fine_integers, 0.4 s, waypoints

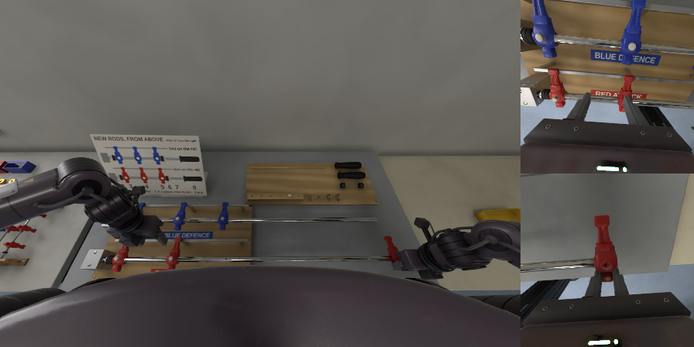R 195 -442 85, -4 0 -100, 1 -100 0, 19. L 257 330 144, -14 0 -99, 0 -100 0, 60. Base. Head 0 56. Camera 124 -1 713, 56 0 -83, 0 -100 0
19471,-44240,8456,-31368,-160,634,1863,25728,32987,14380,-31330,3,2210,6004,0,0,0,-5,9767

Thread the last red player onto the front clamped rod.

19454,-43756,8484,-31368,-164,635,1107,25729,32998,14374,-31388,21,2313,6004,12,25,2,6,9754
